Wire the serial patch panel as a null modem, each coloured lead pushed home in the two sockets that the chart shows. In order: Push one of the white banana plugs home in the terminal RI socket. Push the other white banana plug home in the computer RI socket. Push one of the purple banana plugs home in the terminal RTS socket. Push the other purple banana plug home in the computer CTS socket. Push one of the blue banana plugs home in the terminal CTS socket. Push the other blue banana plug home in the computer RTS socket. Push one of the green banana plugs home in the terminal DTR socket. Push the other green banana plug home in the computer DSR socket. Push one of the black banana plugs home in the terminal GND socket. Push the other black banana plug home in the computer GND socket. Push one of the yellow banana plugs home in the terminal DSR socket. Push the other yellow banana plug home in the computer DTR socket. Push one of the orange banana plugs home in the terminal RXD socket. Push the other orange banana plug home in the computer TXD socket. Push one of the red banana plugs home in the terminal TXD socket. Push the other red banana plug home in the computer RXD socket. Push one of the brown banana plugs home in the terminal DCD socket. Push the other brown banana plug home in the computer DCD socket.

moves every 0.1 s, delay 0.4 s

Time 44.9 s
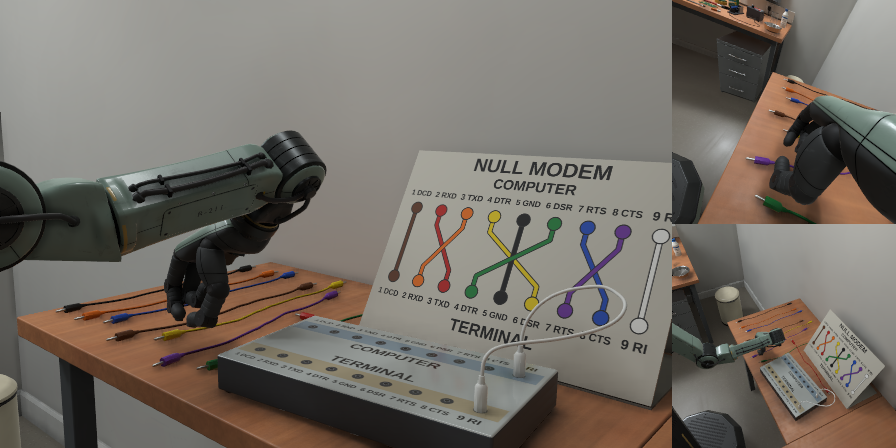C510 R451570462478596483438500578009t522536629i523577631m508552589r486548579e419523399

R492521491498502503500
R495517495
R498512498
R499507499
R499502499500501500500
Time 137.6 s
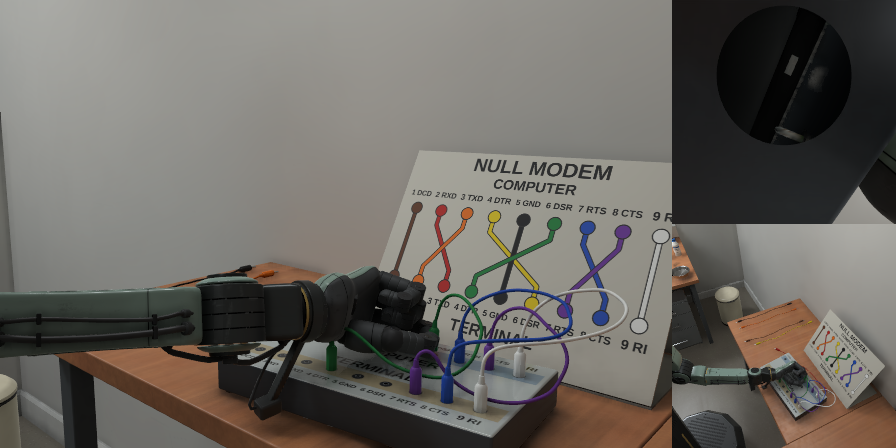C510 R532564436597523493509491599000t522543628i528566630m508554576r486551567e397534376

Rt501494501i499508500m500499504r500499504
Rt501493501i498509500m500498508r500499506
Rt500497501i499505501m500498509r500499508
R499496501t499501500i499501501m500499508r500499507
R499492501500498500500m500500506r500499506
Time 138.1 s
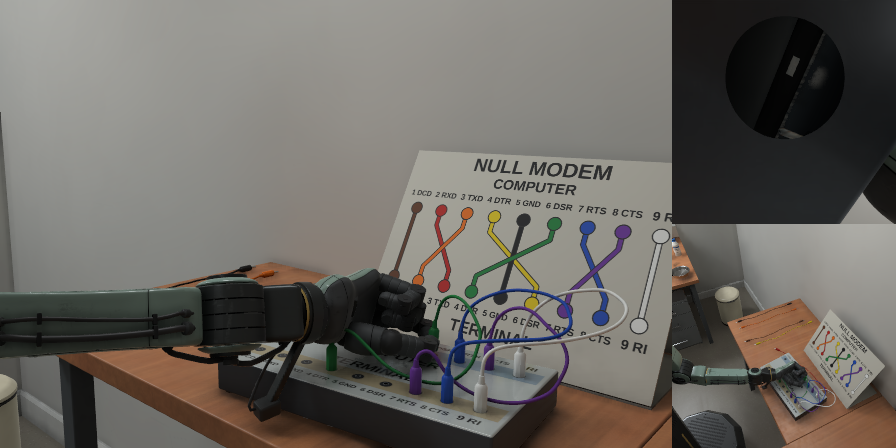C510 R532565436597523493509491599002t522540628i526568630m508554576r486551567e397534376

R499488501499496501500r500499504
R499485500498496501500t500502500i500497500
R499486500497495502500t501500500i500499499
R499489500497495503500t501505498i501494497m500500499r500500499
R500494499498497502500t500501500i500499500m500500501r500500501
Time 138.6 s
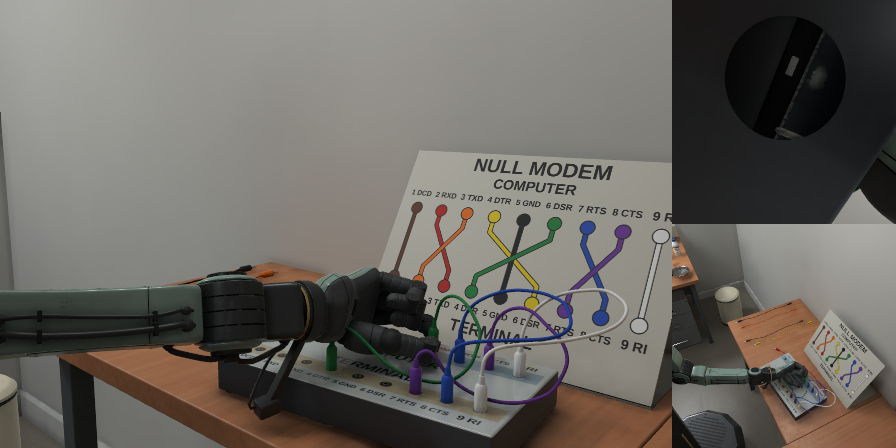C510 R532564436597524494509492599008t522536629i524576631m508552587r486549577e397534376

Rt500499500i500499500
Rt500504499i501496499m500500499r500500499
Rt500500501i500499501m500501500r500499500
Rt500504501i500496501
Rt500503501i500497501r500500501
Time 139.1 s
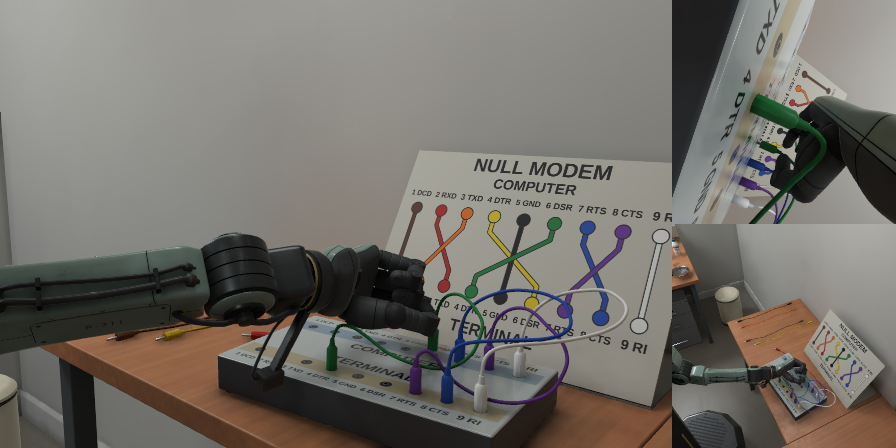C510 R531558436596527500501496600003t523540628i524571629m508552588r486549579e397534375

Rt500504500i501495500
Rt500504500i501495500
Rt500504500i501495500
Rt500504500i500497500
Rt499504500i500496499
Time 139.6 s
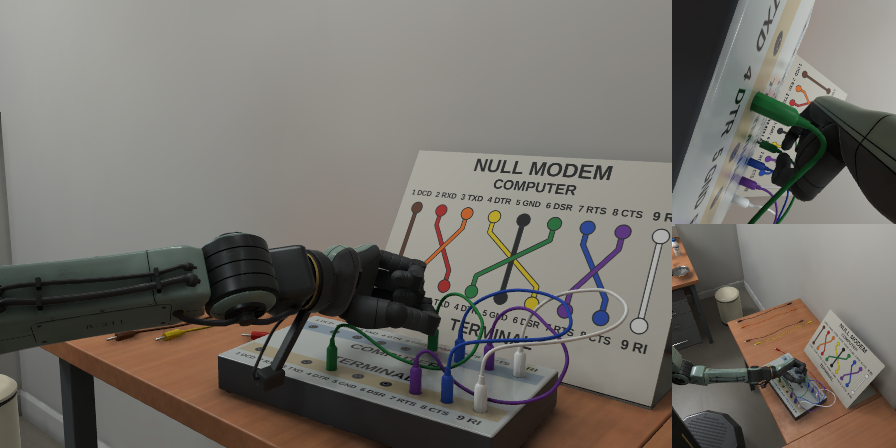C510 R531558436596527500501496600000t523543629i525568631m508553589r486548580e397534375

Rt499504500i500495499
R500501500t500505499
R500502500t501505497i501495497r500500499
R500505500t502512492i503489492m500499497r500500497
R500509500t503518489i504483488m500500496r500500496
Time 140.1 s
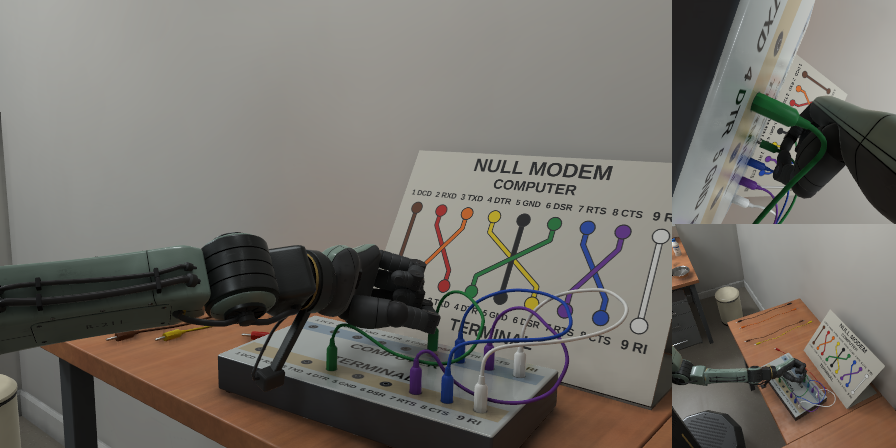C510 R531559436596527500501496600000t522547629i525563631m508553589r486549580e397534375

R500514500t503519489i504483488
R500516500500500501500m500500496r500500497
R499515500t503518489m500500496r500500497
Rt502515491i503486490r500500497
R500510501t502512493i503488492m500500496r500501497
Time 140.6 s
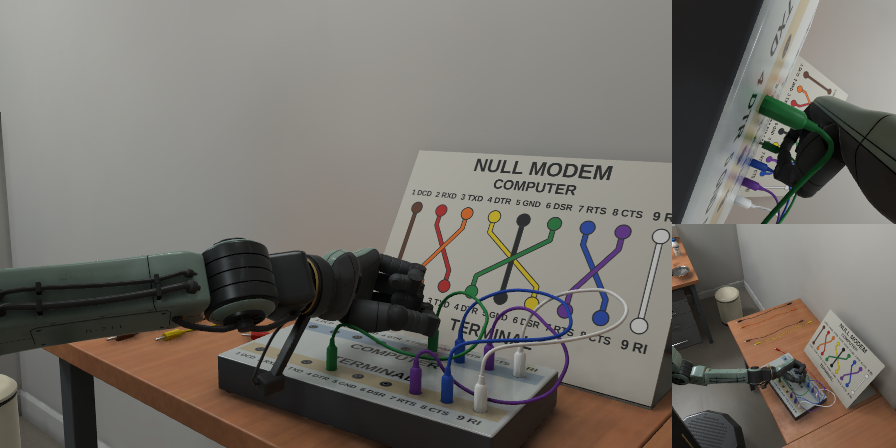C510 R531560436596527500501496600000t522548629i525563631m508553586r486549577e397534375

Rt501509495i502491495r500501497
Rt501506497i502493497m500500499r500501499
Rt500504498i501494498m500500502r500500501
R500509501i500495497r500500502
R500503501t500500498i499499498m500500504r500499504
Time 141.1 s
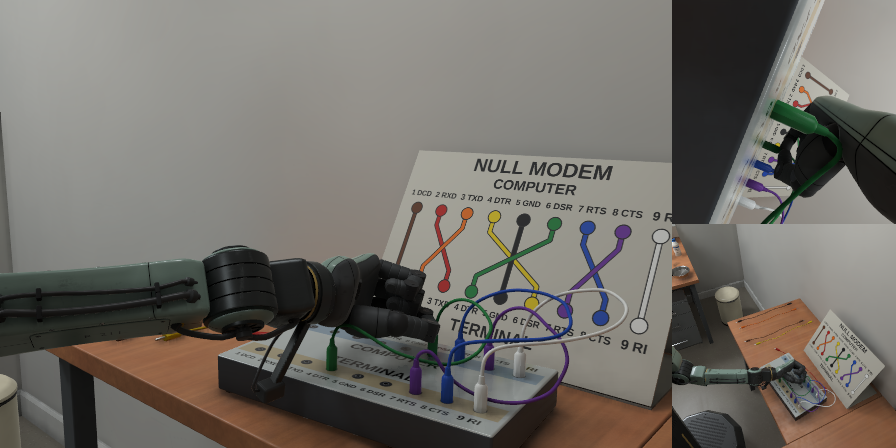C510 R531561436596527500501496600000t522548629i525563631m508553581r486549572e398534375

R500498501t502495500i499506499m499500506r500499506
R500498501t502492500i499510499m499500506r500499506
R499498500t502499501i500503500m500499504
R495495500t501498500i500502500m500500502r500500502
R491492500t500497500i499503500m500500502
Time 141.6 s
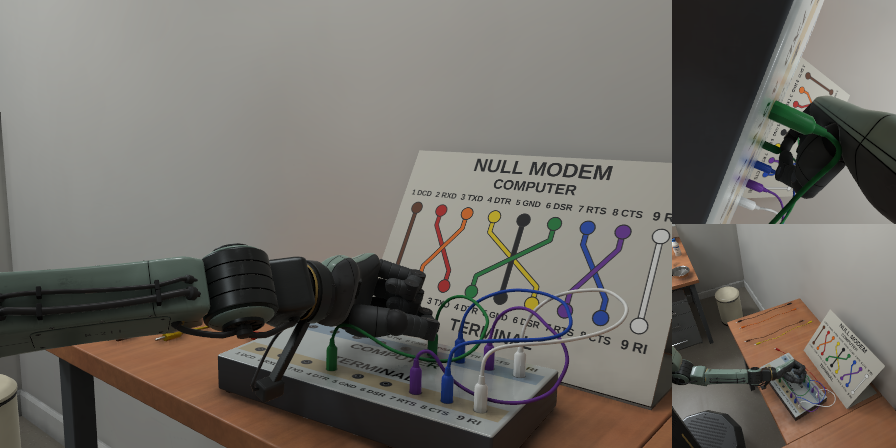C510 R531561436596528500501496600000t520547628i525564631m508553583r486549574e398534375

R488485500t500494500i499506500
R483478502500499501500
R475476507498498504500
R468476512497497507500
R462482519495495511500
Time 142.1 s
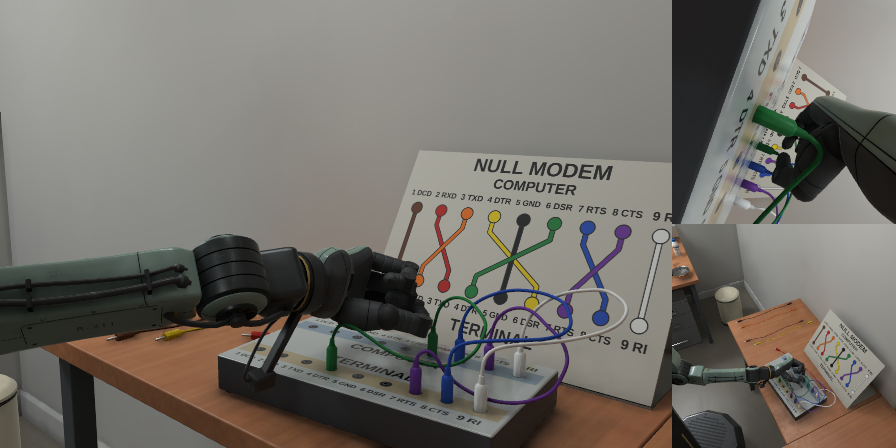C510 R528558436596528500501496600002t522541629i524572630m508552589r486548579e395535374

R457490527493493516500
R453495531492493519500
R453497533492492520500
R453497533491491520500
R453497534491491520500
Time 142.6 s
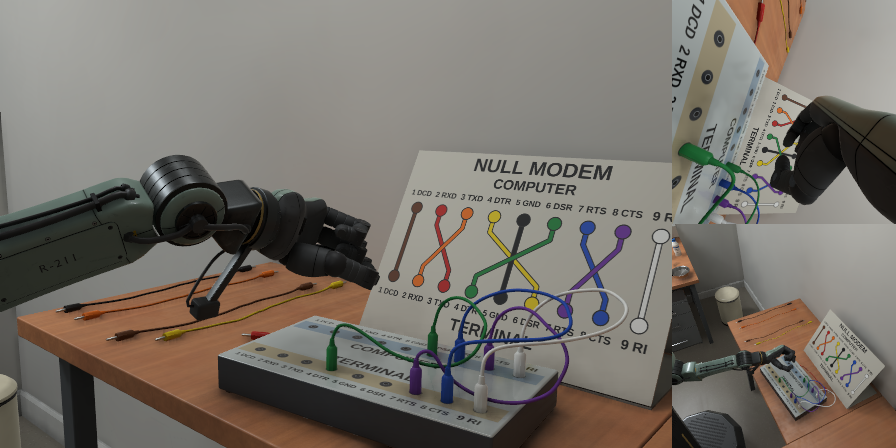C510 R511547443591541504494502600007t522538629i524575631m508553590r486548579e388536372

R452498534492492520500
R453499534492492520500
R453501535492492520500
R453503535493492519500
R452505534493492518500
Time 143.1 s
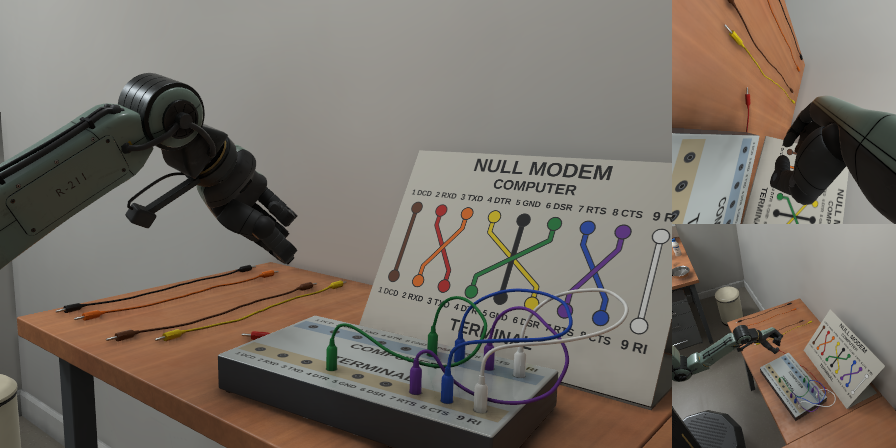C510 R484547461570571507477513597007t522538629i524575631m508553590r486548579e393535379

R453506534493492517500
R453508535494493516500
R453510535495494515500
R452511534495493515500
R452511534495493515500
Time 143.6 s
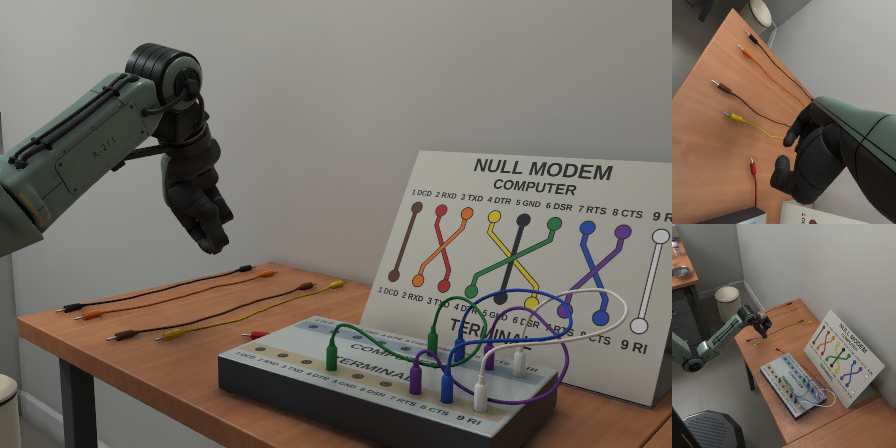C510 R457549479541591502460516590007t522538629i524575631m508553590r486548579e401531393

R453511534495494515500
R453511534495494515500
R453512534495494515500
R454513534495494515500
R461514529495494514500
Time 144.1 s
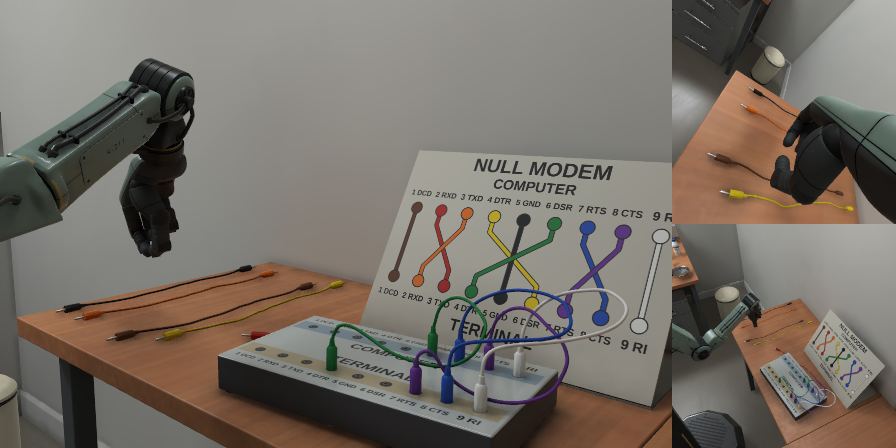C510 R430555497516599494446513583007t522538629i524575631m508553590r486548579e402526407

R472516521496495512500
R478517517497495511500
R481517515497496511500
R485517513498496510500
R490514509499497507500
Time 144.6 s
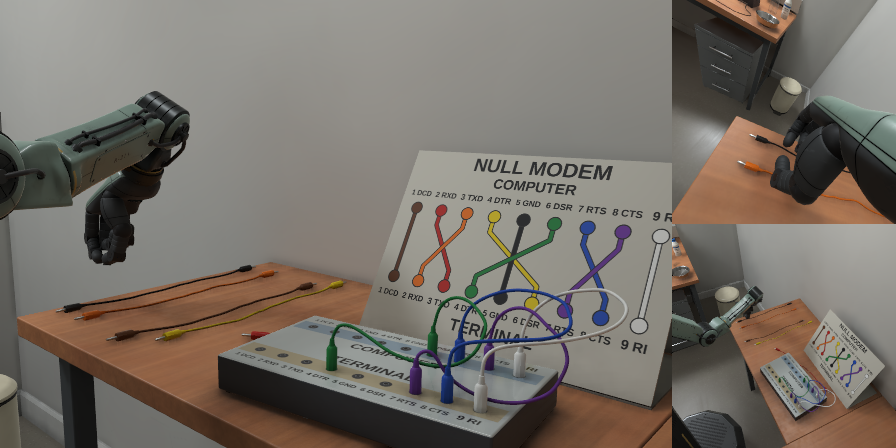C510 R406563514491598483434507575007t522538629i524575631m508553590r486548579e402517424

R495506504
R499501500500500501500
hold
hold
R495508496502498499500
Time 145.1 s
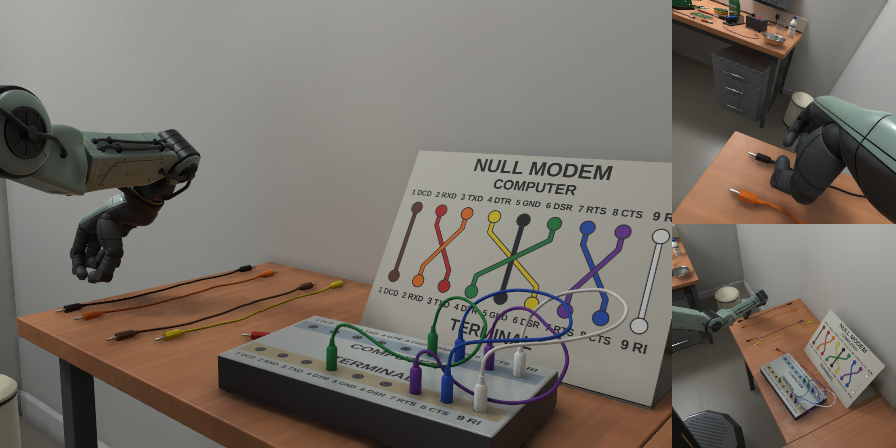C510 R397571520477594476429501570007t522538629i524575631m508553590r486548579e405506436

R491516491503496498500
R490520489503496498500
R491518491502497498500
R494516494501498499500
R498513498
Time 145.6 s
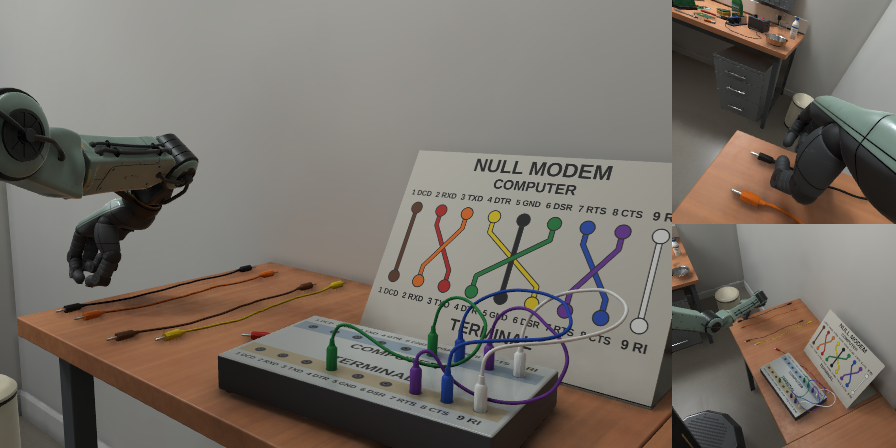C510 R396574518478595477427500569007t522538629i524575631m508553590r486548579e405507435

R500508500
hold
hold
Rt499503500i500498500
Rt499506500i500495500
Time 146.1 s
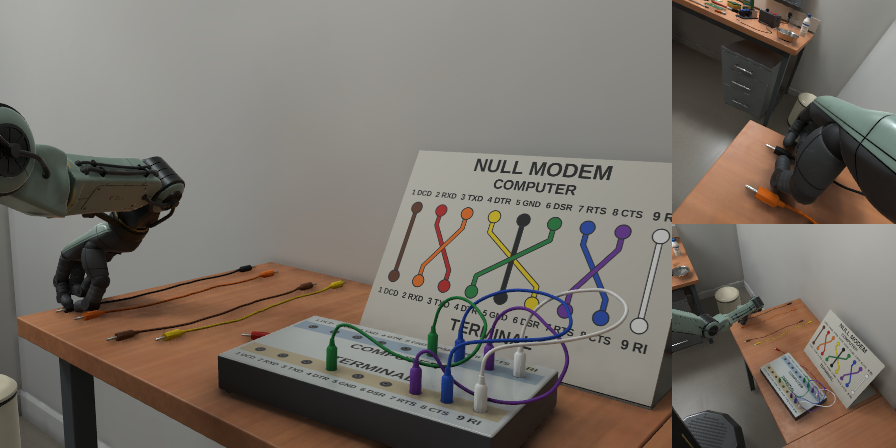C510 R393582515481596479424499565007t523538628i524575631m508553590r486548579e402511432

hold
Rt500503501i501495500
Ri501495500
Rt500500499i500497498m500500499
Rt501507496i502492495m500500496r500500497
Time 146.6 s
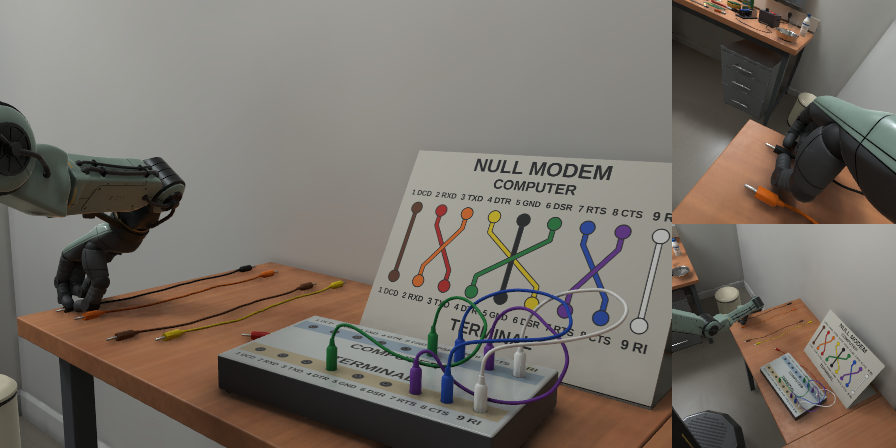C510 R393582515481596479424499566002t522541628i524573631m508552590r486548579e402510432

Rt502513492i503487491r500500496
Rt502514492i503487492m500500496
Rt501511495i501490495m500500496r500500497
Rt500507498i499493498m500500496r500500497
Rt501505498i499495498m500500496r500500497
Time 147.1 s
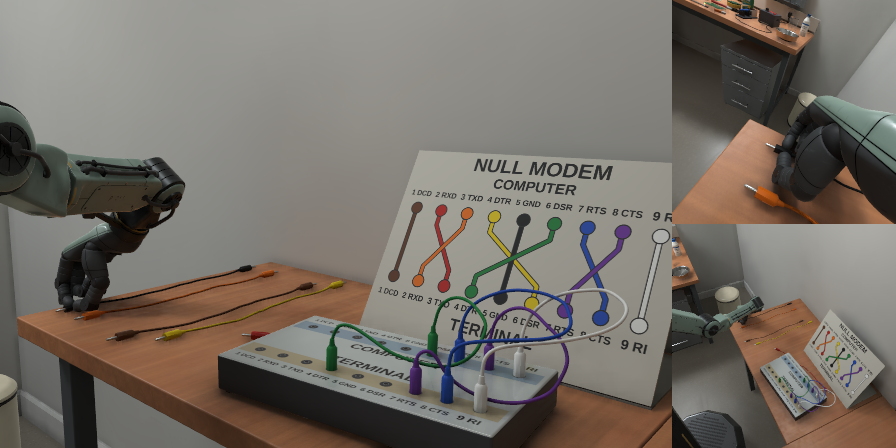C510 R393583515481596479424499566000t522543627i525568629m508553587r486548578e402510432

Rt502507497i501493497m500500496r500501497
R500500500t502510496i502490495m500500496r500501497
R500491498501502497500t502512495i502489494m500500497r500501497
R501481496501504494500t502511495i502490495m500500497r500501497
R501477493501504493500t501506497i501494497m500501497r500501497
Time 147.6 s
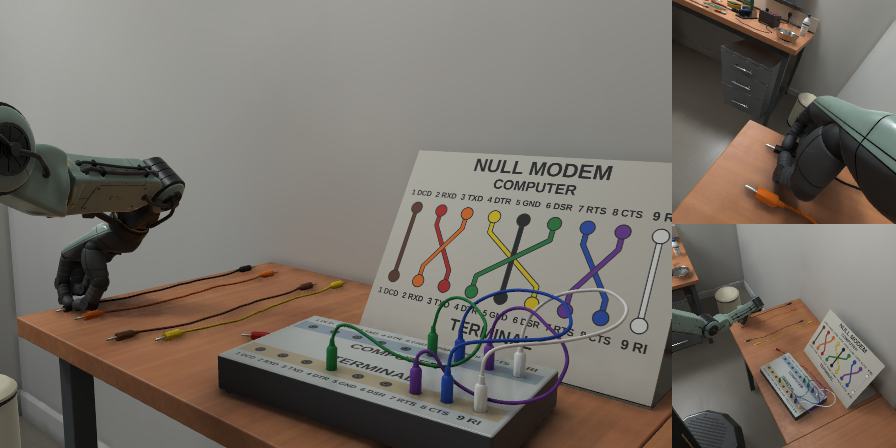C510 R393582515481596479424499566000t522544627i525568630m508553581r487549573e402510432

R503478488501505493500t501508496i501492496
R506479484501506492500t502509495i501490494m500501499r500502498
R507479483501505491500t502511494i502489493
R506479481501505491500t503514493i503487492
R507477478501506490500t503515492i503486491
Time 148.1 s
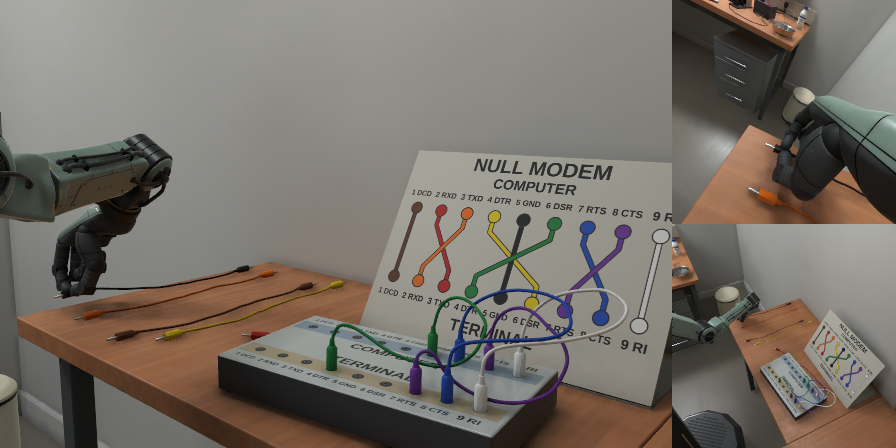C510 R394574513488598482428505570000t523544627i525568630m508553576r486550568e399516426

R509476475502507489500
R510474473502508488500t502516492i500484491
R511472471501509486500
R512469469501509485500
R513467465502510484500
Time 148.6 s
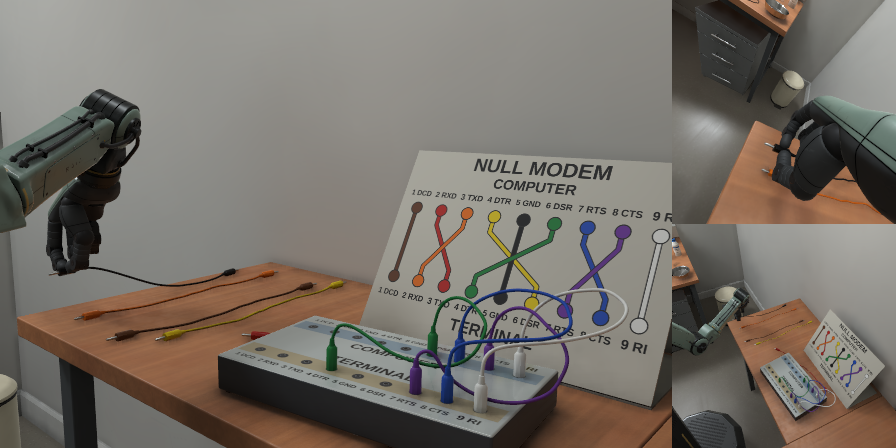C510 R398562502504599486439514578000t523545627i527568630m508554576r486552567e394525413

R515463461502511482500
R516461460503512481500
R518461460504513479500
R524464463503513479500
R531467468502514479500
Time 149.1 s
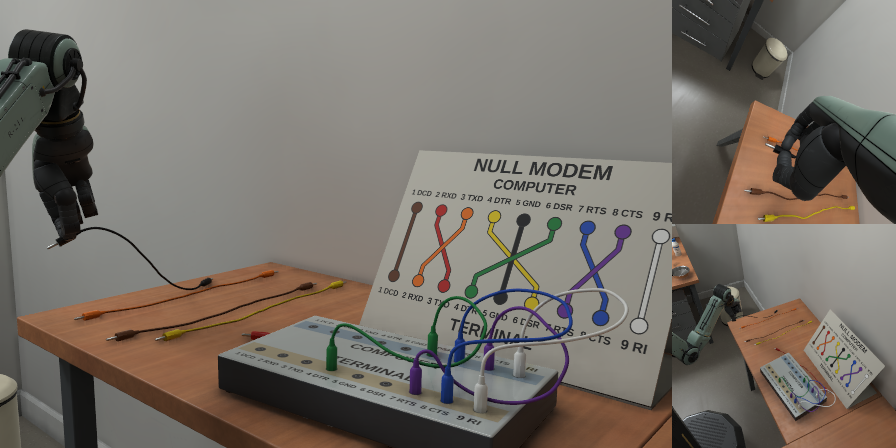C510 R406545484529595488460523589000t522545628i525567630m508554576r486552567e388531400

R540473476501515479500
R548478483501514478500
R553482488502514478500
R556485491502514478500
R557486492503514478500
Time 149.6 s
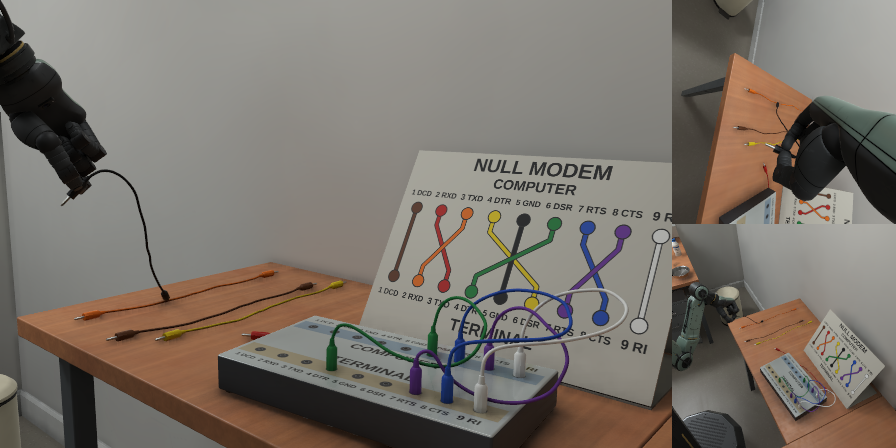C510 R421524464559579484494524597000t522545628i525568630m508554576r486552567e383534391

R557486493503513478500
R558486493503513478500
R559486492503513478500
R558487489502511480500
R557488485502508485500
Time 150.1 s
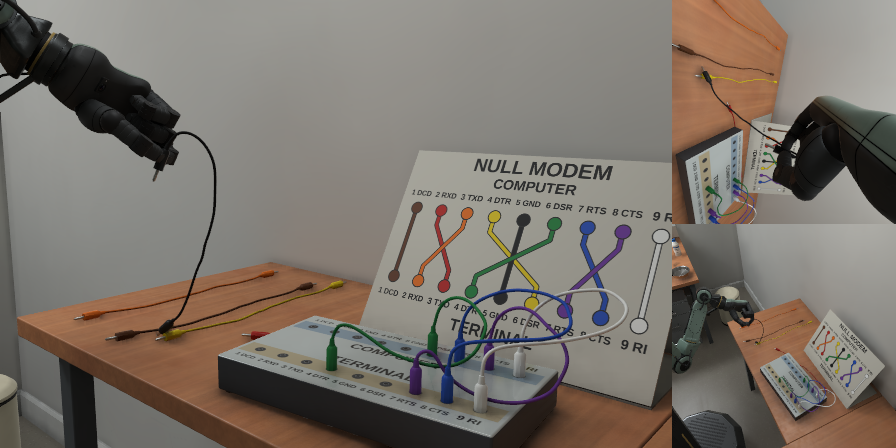C510 R452514457578553468528515595000t522545628i524568631m508554576r486552567e384534387

R556488479501504490500
R554489473500501495500
R551495469500500498500
R548503466
R537519467
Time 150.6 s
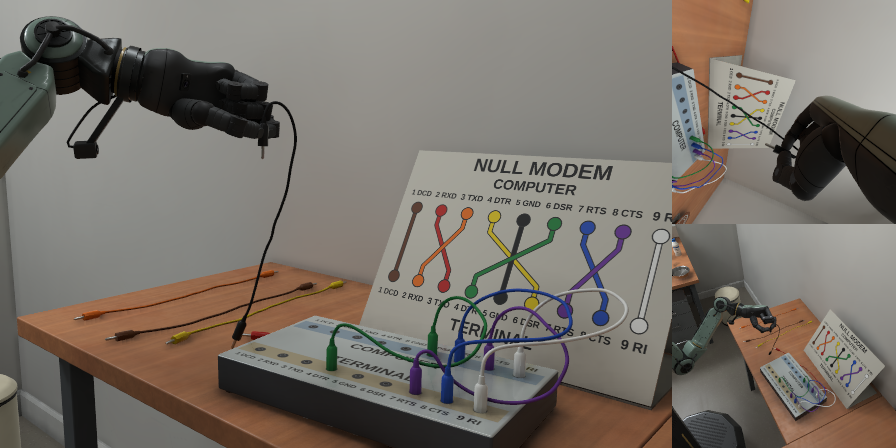C510 R484505449583529453550498587000t522545628i524568631m508554576r486552567e388534387

R518539471
R503553475
R496558478
R494559479
R495559479
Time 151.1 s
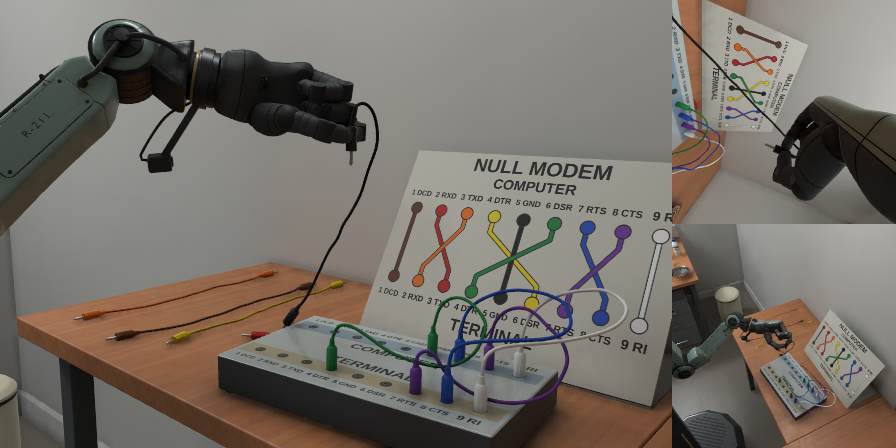C510 R507508431583527452551496586000t522545628i524568631m508554576r486552567e394534382

R498557484
R502555491
R505547498
R507534503
R506519504
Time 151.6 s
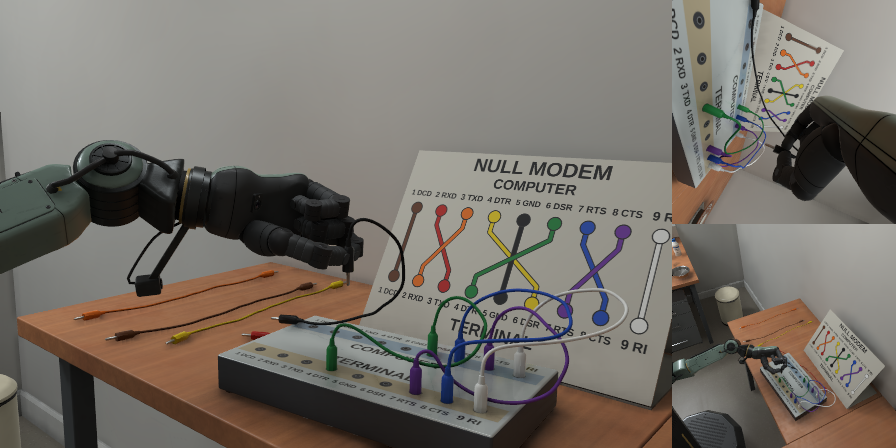C510 R506540419584527452550496586000t522545628i524568631m508554576r486552567e378536367

R502508502i504483490
Rt502513493i503486492
R500499500t501509496i502490495m500501499
Rt501508497i502491496
hold
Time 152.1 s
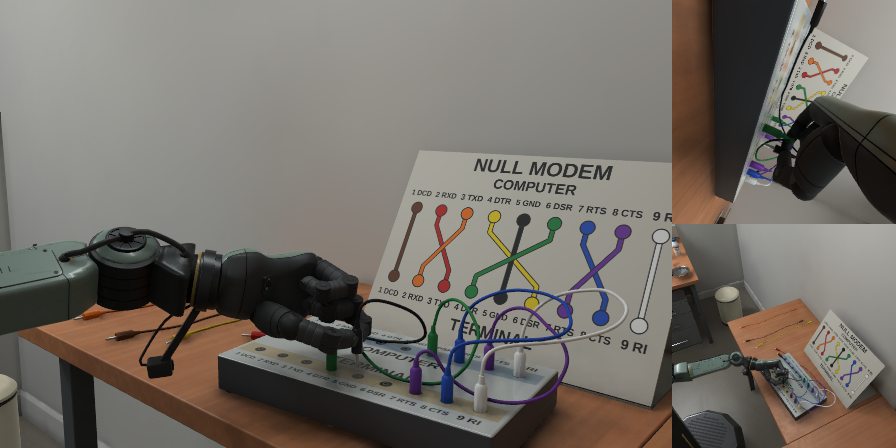C510 R508559419584526452550496586000t522545628i524568631m508554576r486552567e378536367

Rt501508496
hold
hold
hold
R499488501
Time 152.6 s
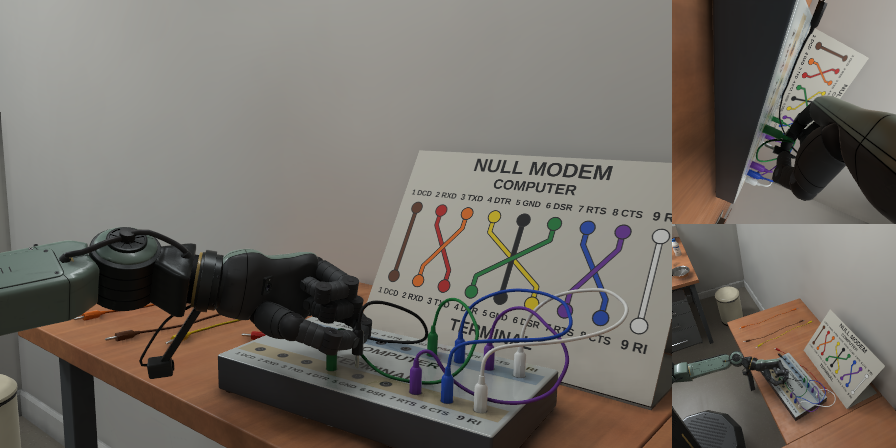C510 R508559419584527452550496586000t522544629i525567631m508555575r486552567e378536367

R496474504
R488463513
R481458523
R476456528t501510495i501490494m500499501
R474456531t502512494i502489493
